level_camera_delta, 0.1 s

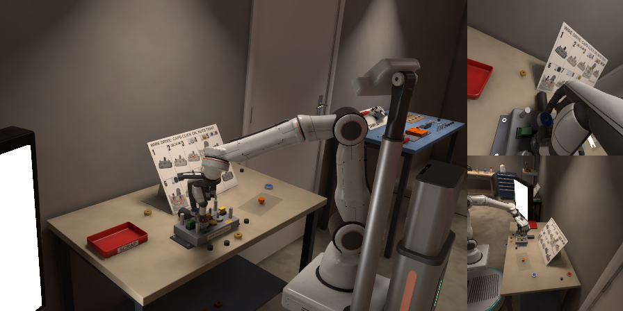R -89 719 1354, 1 100 0, -35 1 94, 18, tips 24 39 154, 24 94 156, 9 64 89, -14 61 80, -31 60 72. Base. Camera 794, 2 34 94, 100 -6 0

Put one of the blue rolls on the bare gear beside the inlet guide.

R500504500500500500485t501509497i502491496m500500500r500500500l501500500 B500500500
